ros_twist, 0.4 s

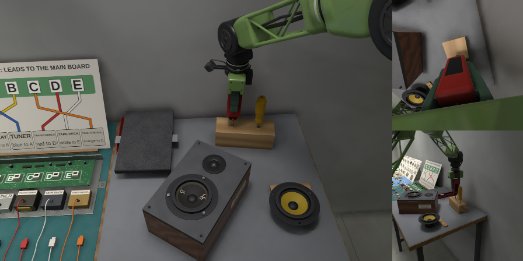R 946 -110 159, 0 1 -100, 71 -70 -1, 41. Base. Camera 423 446 840, 55 -42 -72, -63 -78 -2

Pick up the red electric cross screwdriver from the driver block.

twist: {linear: {x: -0.002, y: 0.007, z: 0.186}, angular: {x: 0.00, y: 0.00, z: 0.00}}
gripper: {position: 0.032}
cmd_vel: {linear: {x: 0.000, y: 0.000}, angular: {z: 0.000}}
